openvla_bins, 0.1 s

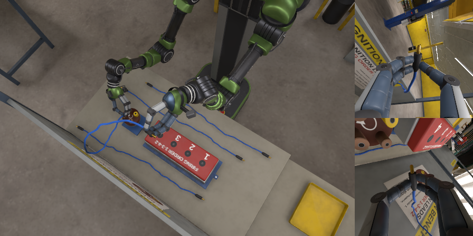R -272 -25 1335, 41 91 10, 80 -30 -52, 8, tips 0 -14 144, 12 12 146, -12 12 146. L -83 36 790, -66 74 -12, -39 -48 -79, 8, tips 0 18 143, 12 -7 146, -12 -7 146. Base. Camera 2313, -6 -32 -95

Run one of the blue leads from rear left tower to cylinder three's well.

128 128 129 128 128 128 0 128 128 128 128 128 128 128 128 128 129 131 142 129 113 138 0 128 128 128 128 128 128 128 128 128 128 128 128
